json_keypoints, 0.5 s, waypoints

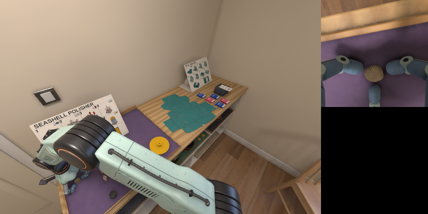R 507 332 858, 0 0 -100, 77 -64 0, 39, tips 0 -27 132, 24 14 132, -24 14 132. Base. Camera 34 154 1571, 58 -50 -64, -65 -76 0
{"arm": {"points": [507.2, 331.1, 978.0, 484.7, 350.4, 858.0, 530.2, 312.7, 858.0], "thumb": [0.0, -27.5, 132.2], "index": [23.8, 13.9, 132.1], "middle": [-23.7, 14.0, 132.0]}, "base": [0.0, 0.0, 0.000]}

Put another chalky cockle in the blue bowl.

{"arm": {"points": [507.3, 332.3, 976.1, 488.8, 347.1, 856.1, 525.1, 317.0, 856.1], "thumb": [0.0, -21.5, 133.2], "index": [18.2, 10.2, 132.7], "middle": [-18.2, 10.2, 132.6]}, "base": [-0.1, -0.2, 0.001]}
